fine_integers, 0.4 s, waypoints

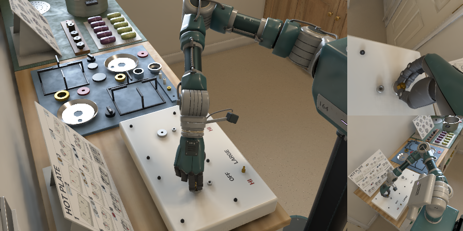R 489 -50 961, -1 0 -100, 53 85 0, 7, tips 14 36 124, 24 58 125, 7 56 125, -10 41 57, -21 41 52. Base. Camera 818 529 1767, -32 -69 -65, -90 43 -2
48936,-4955,96105,-8722,-30100,35,677,1410,3556,12360,2447,5827,12519,668,5640,12470,-965,4133,5687,-2147,4067,5186,0,0,0

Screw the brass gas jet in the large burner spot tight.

48732,-4841,96046,-16585,-26551,134,0,1822,4857,11857,2240,5115,12291,616,5064,12237,-1063,4227,5612,-2125,4108,5150,-8,-4,0
